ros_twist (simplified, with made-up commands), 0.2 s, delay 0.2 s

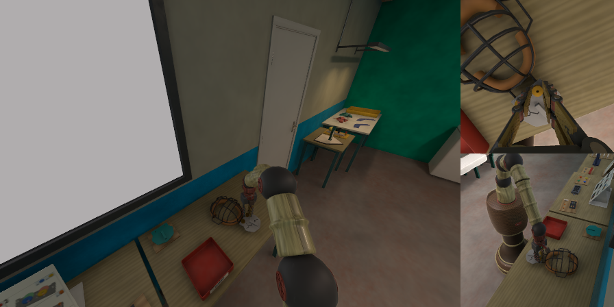R 686 -101 910, 0 0 -100, 11 -99 0, 25. Base. Camera 68 168 1770, 83 -21 -52, -24 -97 0

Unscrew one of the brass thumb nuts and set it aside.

twist: {linear: {x: 0.001, y: 0.003, z: 0.001}, angular: {x: 0.00, y: 0.01, z: -0.01}}
gripper: {position: 0.022}
cmd_vel: {linear: {x: 0.000, y: 0.000}, angular: {z: 0.00}}
